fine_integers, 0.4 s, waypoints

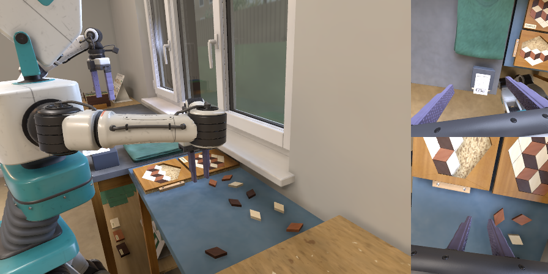R 471 -190 54, 0 1 -100, 97 -26 0, 40. L 399 347 316, 0 0 -100, 0 -100 0, 128. Base. Camera -97 -848 505, 64 69 -33, 72 -69 -6
47082,-18992,5414,-24871,-19099,-73,3966,39939,34680,31633,31397,-8,-9,12800,0,0,0

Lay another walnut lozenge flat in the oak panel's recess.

47861,-32629,4287,-27004,-16020,58,3966,39952,34696,31622,31409,-8,-12,12800,1,1,2
